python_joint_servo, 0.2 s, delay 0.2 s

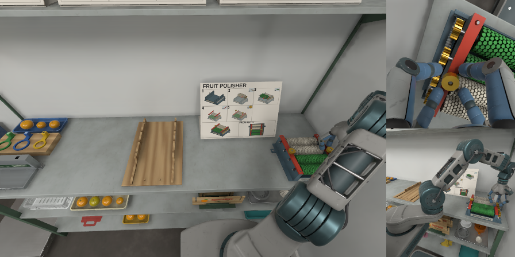R joints 61 -11 38 77 0 65 -117, 441 -502 94, 1 0 -100, 39 92 0, 44, tips 0 -31 158, 31 0 157, 0 32 158, -31 0 158. Torso joints 588. Base. Camera 19 158 720, 68 -4 -73, -5 -100 0
arm.servo_j([1.060, -0.187, 0.665, 1.343, -0.005, 1.129, -2.034])
arm.gripper.move(0.044)
arm.move_thumb(0.000, -0.031, 0.158)
arm.move_index(0.031, 0.000, 0.157)
arm.move_middle(0.000, 0.032, 0.158)
arm.move_ring(-0.031, 0.000, 0.158)
torso.move(0.588)
base.move(0.000, 0.000, 0.000)

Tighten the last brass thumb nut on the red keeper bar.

arm.servo_j([1.058, -0.186, 0.666, 1.340, -0.004, 1.129, -2.030])
arm.gripper.move(0.023)
arm.move_thumb(0.000, -0.019, 0.158)
arm.move_index(0.020, 0.000, 0.158)
arm.move_middle(0.000, 0.020, 0.158)
arm.move_ring(-0.019, 0.000, 0.158)
